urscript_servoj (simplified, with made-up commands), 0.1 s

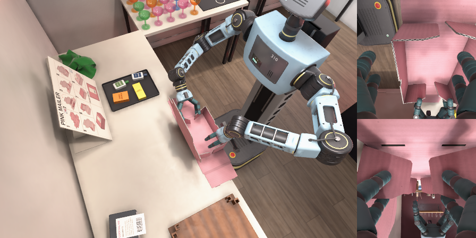R joints 22 35 -33 100 -94 66 32, 467 -54 883, 8 82 -57, -100 10 0, 66, tips 19 -41 131, 19 41 131, -19 44 131, -19 -49 131. L joints 104 53 -113 113 -77 64 49, 431 147 935, -2 -25 -97, 100 -10 0, 107, tips 19 62 132, 19 -62 132, -19 -62 132, -19 61 131. Torso joints 699. Base. Camera 836 417 1886, -26 -42 -87, -86 50 2
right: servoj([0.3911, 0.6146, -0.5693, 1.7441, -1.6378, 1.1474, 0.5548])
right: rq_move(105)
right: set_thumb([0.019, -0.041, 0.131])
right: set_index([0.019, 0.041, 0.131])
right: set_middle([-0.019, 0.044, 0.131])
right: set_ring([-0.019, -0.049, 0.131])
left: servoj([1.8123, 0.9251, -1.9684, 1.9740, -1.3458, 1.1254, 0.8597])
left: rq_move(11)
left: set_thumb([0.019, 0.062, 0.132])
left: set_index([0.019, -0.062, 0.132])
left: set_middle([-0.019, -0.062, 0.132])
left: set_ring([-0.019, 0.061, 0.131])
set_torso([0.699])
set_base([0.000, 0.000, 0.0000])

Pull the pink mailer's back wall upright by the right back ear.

right: servoj([0.3936, 0.6026, -0.5784, 1.7266, -1.6420, 1.1457, 0.5522])
right: rq_move(87)
right: set_thumb([0.019, -0.045, 0.131])
right: set_index([0.019, 0.045, 0.131])
right: set_ring([-0.019, -0.044, 0.131])
left: servoj([1.7224, 1.2896, -1.9527, 1.9910, -1.1886, 1.0275, 0.5751])
left: rq_move(56)
left: set_thumb([0.019, 0.051, 0.131])
left: set_index([0.019, -0.052, 0.131])
left: set_middle([-0.019, -0.052, 0.131])
left: set_ring([-0.019, 0.050, 0.130])
